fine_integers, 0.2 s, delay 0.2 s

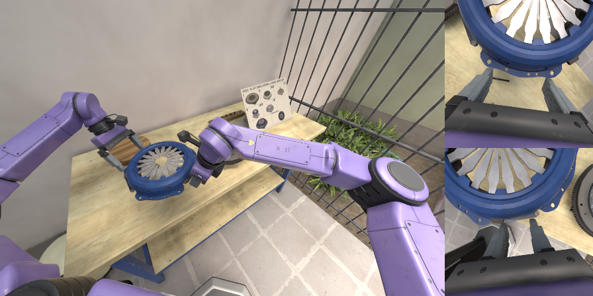R 401 147 1033, 12 38 -92, 98 -18 6, 40. L 441 411 1029, -6 -40 -91, -99 14 0, 94. Base. Camera 135 18 1426, 72 14 -68, 19 -98 0
40058,14676,103301,-22003,-18572,-5130,4049,44086,41052,102878,18347,-21167,3921,9375,0,0,0

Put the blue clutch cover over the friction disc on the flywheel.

39904,15443,104038,-21682,-18391,-5572,4031,43649,39743,103710,18118,-20973,4381,9361,1,0,-452
